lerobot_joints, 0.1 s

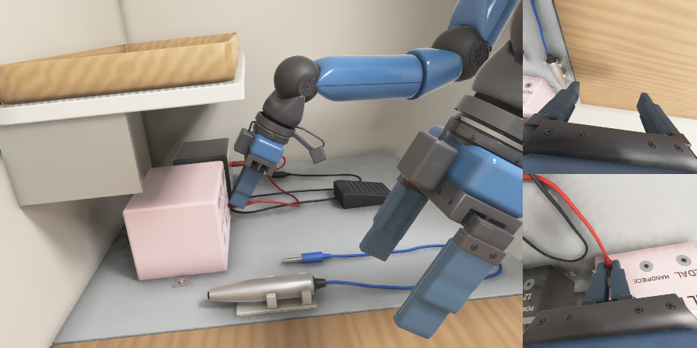R joints -19 26 70 -10 -66 19, 680 -50 53, 52 1 -85, -2 100 0, 11. L joints 17 2 117 9 -88 -15, 527 319 125, 53 0 -85, 0 100 0, 94. Torso joints 690. Camera 626 612 336, 2 -94 -35, -99 2 -10
{"right_j1.pos": -18.6, "right_j2.pos": 26.3, "right_j3.pos": 69.8, "right_j4.pos": -9.9, "right_j5.pos": -66.5, "right_j6.pos": 18.9, "right_grip.pos": 12, "left_j1.pos": 17.4, "left_j2.pos": 2.2, "left_j3.pos": 116.5, "left_j4.pos": 9.0, "left_j5.pos": -87.9, "left_j6.pos": -15.5, "left_grip.pos": 100, "t1.pos": 690.4}

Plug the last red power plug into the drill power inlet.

{"right_j1.pos": -18.2, "right_j2.pos": 27.9, "right_j3.pos": 67.2, "right_j4.pos": -10.0, "right_j5.pos": -64.4, "right_j6.pos": 18.8, "right_grip.pos": 0, "left_j1.pos": 17.3, "left_j2.pos": 2.5, "left_j3.pos": 115.9, "left_j4.pos": 8.9, "left_j5.pos": -87.8, "left_j6.pos": -15.4, "left_grip.pos": 100, "t1.pos": 690.4}
